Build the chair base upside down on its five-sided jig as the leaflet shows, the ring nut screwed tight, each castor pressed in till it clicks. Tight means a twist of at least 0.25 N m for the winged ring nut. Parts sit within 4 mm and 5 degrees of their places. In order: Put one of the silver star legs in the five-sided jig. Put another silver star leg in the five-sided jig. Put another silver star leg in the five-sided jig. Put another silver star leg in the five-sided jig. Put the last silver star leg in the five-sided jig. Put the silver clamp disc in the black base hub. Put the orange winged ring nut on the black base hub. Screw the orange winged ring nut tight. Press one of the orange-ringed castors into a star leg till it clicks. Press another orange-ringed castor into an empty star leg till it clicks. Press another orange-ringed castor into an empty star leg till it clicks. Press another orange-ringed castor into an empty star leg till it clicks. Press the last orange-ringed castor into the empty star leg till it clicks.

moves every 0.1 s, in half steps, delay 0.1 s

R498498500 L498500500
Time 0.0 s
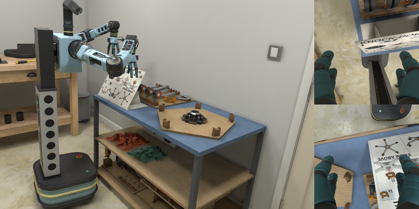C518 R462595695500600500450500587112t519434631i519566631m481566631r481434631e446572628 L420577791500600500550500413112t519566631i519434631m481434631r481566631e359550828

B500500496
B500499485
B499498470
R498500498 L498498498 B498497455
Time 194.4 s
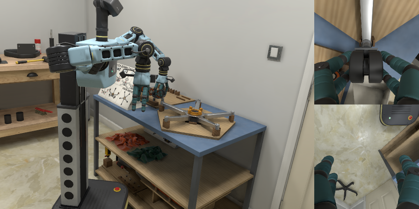C518 R490586513499600500507500600112t519434631i519566631m481566631r481434631e417543492 L517626698496600503446501416042t519528630i519470631m481470631r481529630e465534736

Lt500476492i499540481m499540481r499461482
Lt500478494i499537484m499537484r499464485
L497492500500500500500t500484496i499528490m499528490r499473491
L497494500t500494499i500510498m500510498r500491498
L497496500t500501500i500499500m500499500r500501500
L497492500t500503500i500497500m500497500r500503500
L497488500t500504500i500495500m500495500r500504500
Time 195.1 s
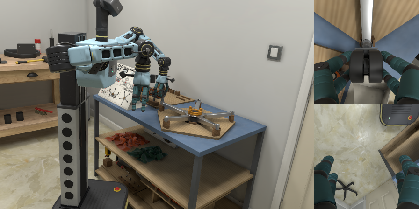C518 R490586513500600500507500600112t519434631i519566631m481566631r481434631e417543492 L517626698496600504446501416045t519530630i519469631m481469631r481530631e465533736

L497472500t500512500i500488500m500488500r500512500
L499458501i500490500r500511500
L498442507500492500500t500508500i500493500m500493500r500508500
L495432518500482500500i500498500r500503500
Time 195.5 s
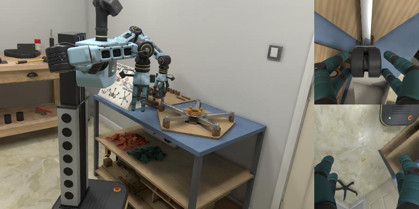C518 R490586513500600500507500600112t519434631i519566631m481566631r481434631e417543492 L517622698497600503446501416064t519540631i519460631m481460631r481539631e463533737

L490438536500462500500
L488450558500440500500
L483472579500414500500
L481488594500396500500e440496512
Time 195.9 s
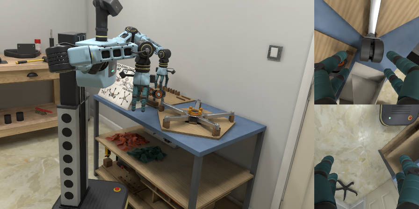C518 R490586513500600500507500600112t519434631i519566631m481566631r481434631e417543492 L516612703497600502461501408068t519542631i519458631m481458631r481542631e456535740

L475500602500384500500
L472504608500376500500
L467506609500374500500
L467506609500372500500
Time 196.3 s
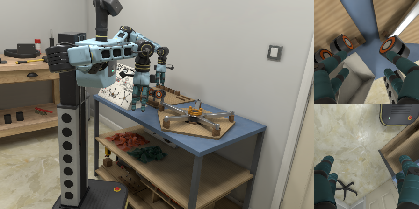C518 R490586513500600500507500600112t519434631i519566631m481566631r481434631e417543492 L513611717496600499519500402068t519542631i519458631m481458631r481542631e446532741

L465508606503374500500
L463510605503374500500
L461510602503376500500
L459510600503376500500
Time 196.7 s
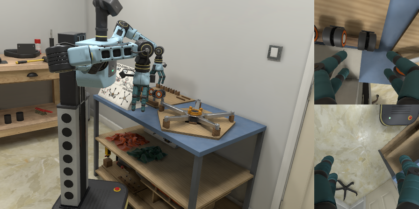C518 R490586513500600500507500600112t519434631i519566631m481566631r481434631e417543492 L508613734498600497578500438068t519542631i519458631m481458631r481542631e440525738

L456510597503376500500
L455510596503374500500
L452510593503374500500
L451510591503374500500
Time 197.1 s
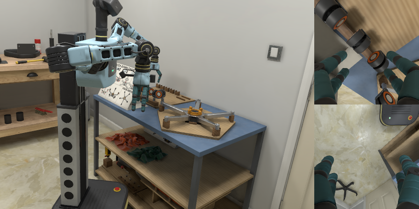C518 R490586513500600500507500600112t519434631i519566631m481566631r481434631e417543492 L501615750500600497600500503068t519542631i519458631m481458631r481542631e437521736

L450510590504376502500
L447510587504376502500
L446510586504376502500
L443510583503376503500
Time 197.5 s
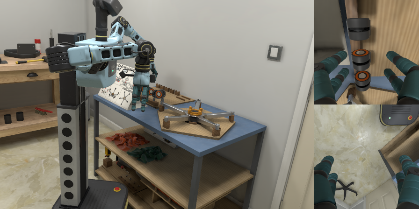C518 R490586513500600500507500600112t519434631i519566631m481566631r481434631e417543492 L493617765501600498575500566068t519542631i519458631m481458631r481542631e437519735

L442510581501376501500
L440510580501376501500
L439510575501380501500
L441508571503386503500
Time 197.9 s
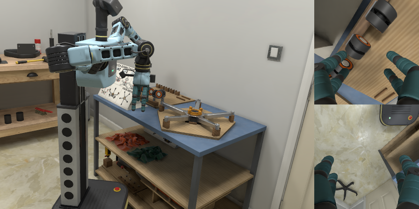C518 R490586513500600500507500600112t519434631i519566631m481566631r481434631e417543492 L484619778501600499515500599068t519542631i519458631m481458631r481542631e439519735

L447510563503396503500
L451512553503410503500
L462516541501432501500
L472518529501452501500
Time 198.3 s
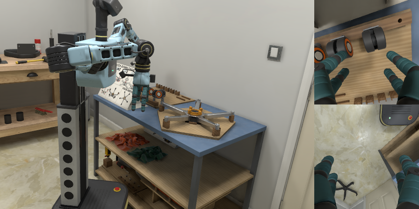C518 R489586513500600500507500600112t519434631i519566631m481566631r481434631e417543492 L476621788499600500457500590068t519542631i519458631m481458631r481542631e442521736

L482518516500472500500
L490516507500484500500
L494510503
hold
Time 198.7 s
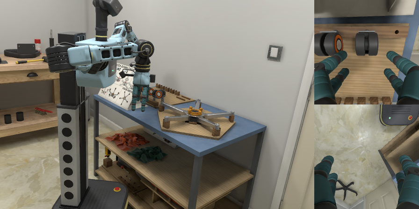C518 R490586513500600500507500600112t519434631i519566631m481566631r481434631e417543492 L472623792499600500438499579068t519542631i519458631m481458631r481542631e443523738

hold
hold
L499504499
L497510497
L493522493
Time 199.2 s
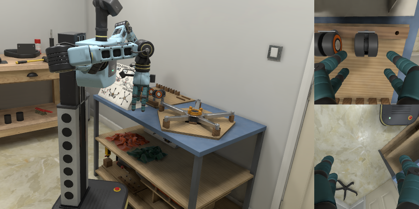C518 R490586513500600500507500600112t519434631i519566631m481566631r481434631e417543492 L472624792499600500437499578068t519542631i519458631m481458631r481542631e443524738

L488534490
L482544487
L479550484
L481546485
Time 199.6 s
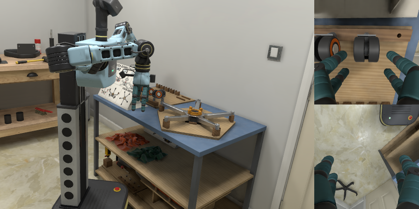C518 R490586513500600500507500600112t519434631i519566631m481566631r481434631e417543492 L471629791499600500437499578068t519542631i519458631m481458631r481542631e443526739

L482540487
L488530490
L492522494
L494512497501500501500
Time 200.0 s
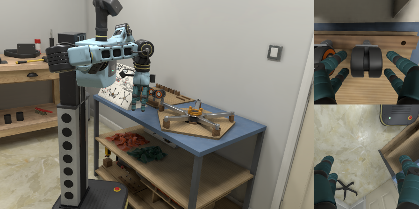C518 R489586513500600500507500600112t519434631i519566631m481566631r481434631e417543492 L468636789499600500437499578068t519542631i519458631m481458631r481542631e443528740

hold
hold
hold
hold
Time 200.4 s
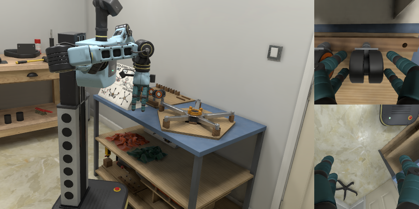C518 R490586513500600500507500600112t519434631i519566631m481566631r481434631e417543492 L468638789498600500437499578068t519542631i519458631m481458631r481542631e443529740

Lt500487501i500512500m500512500r500488500
hold
Lt500488500i500512500m500512500r500488500
Lt500497500i500507500m500507500r500493500
Lt500491498i500513498m500513498r500487498
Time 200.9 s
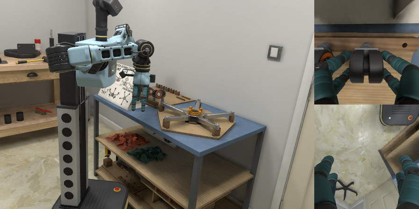C518 R490586513500600500507500600112t519434631i519566631m481566631r481434631e417543492 L468638789498600501437498578047t519531631i519468631m481468631r481532631e443529740

Lt500480493i500530490m500530490r500471490
Lt500469488i500543480m500543480r500457480
Li500544479m500543479
L499496499t499472489r500459480
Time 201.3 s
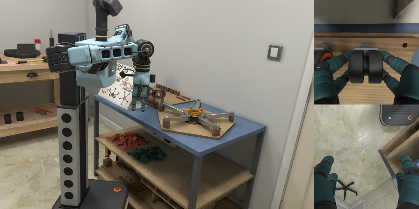C518 R490586513500600500507500600112t519434631i519566631m481566631r481434631e417543492 L468638789498600500437499578042t519528630i519470631m481470631r481528631e443529740

L499492499
L499484499
L500476500
L501466501
L506458503
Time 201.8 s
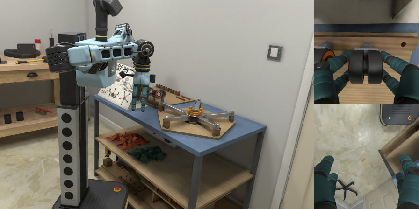C518 R490586513500600500507500600112t519434631i519566631m481566631r481434631e417543492 L468636789498600501437498578042t518528630i519470631m481470631r481528631e443528740

L514450509
L522442518
L529440522
L532442525
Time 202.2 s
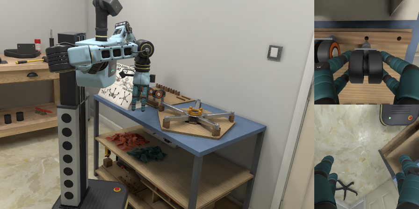C518 R489586513500600500507500600112t519434631i519566631m481566631r481434631e417543492 L470628791498600501437498578042t518528630i519470631m481470631r481528631e443525738

L529450522
L522462518
L514474512
hold
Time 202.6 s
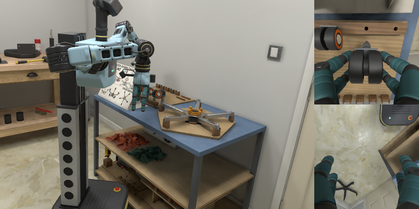C518 R490586513500600500507500600112t519434631i519566631m481566631r481434631e417543492 L475621794498600500437498578042t518528630i519470631m481470631r481528631e445524738

L501492501
hold
hold
Le487506504
Le470514509
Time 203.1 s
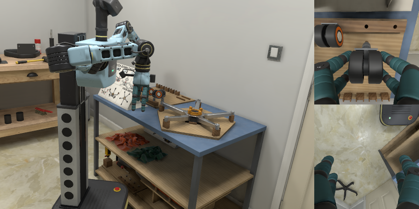C518 R490586513500600500507500600112t519434631i519566631m481566631r481434631e417543492 L475619795498600500437498578042t518528630i519470631m481470631r481528631e445524738

Le454522512
Le448528515
Le448532515
Le450536514
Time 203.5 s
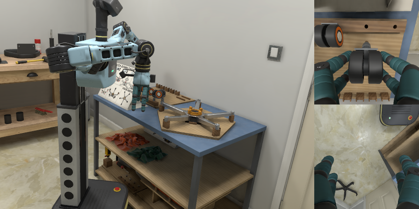C518 R490586513500600500507500600112t519434631i519566631m481566631r481434631e417544492 L475619795498600500437499578042t518528630i519470631m481470631r481528631e439527739

Le451540512
Le456544511
Lt500473490i499544478m499543478e457546510
Le461548508
